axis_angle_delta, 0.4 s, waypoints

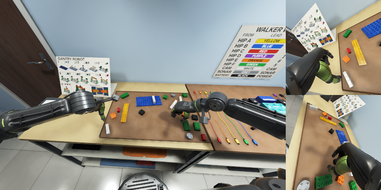R 394 -250 68, 1 1 -100, 67 75 2, 19, tips 16 22 124, 16 69 124, 6 44 73, -10 40 65, -21 39 59. L 441 165 122, 0 1 -100, -98 -20 0, 48, tips 15 -4 124, 15 -90 126, 6 -44 74, -10 -40 66, -21 -39 60. Base. Camera 104 -11 547, 72 -9 -68, -12 -99 0

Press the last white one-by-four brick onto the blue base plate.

right position: -8.8 -4.0 -0.9; rotation: 0.01 0.02 1.00 21.6; gripper: 2.7; thumb: 0.0 -0.5 0.0; index: 0.0 0.7 0.1; middle: 0.0 0.0 0.1; ring: 0.0 0.0 0.2; little: 0.0 -0.1 0.0
left position: -3.4 -0.1 -6.6; rotation: 0.05 -0.02 1.00 2.8; gripper: 4.8; thumb: 0.0 0.0 0.0; index: 0.0 0.0 0.0; middle: 0.0 0.0 0.0; ring: 0.0 0.0 0.0; little: 0.0 0.0 0.0
base: 0.0 0.0 0.0
